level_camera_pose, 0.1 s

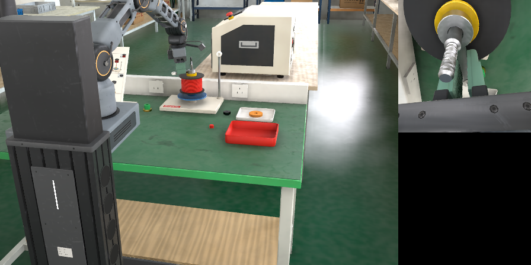R -88 483 1871, 8 100 1, 11 1 -99, 11. Base. Camera 651, -1 38 92, 100 2 0
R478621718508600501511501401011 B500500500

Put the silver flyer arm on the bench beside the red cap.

R478620718506600501512501401006
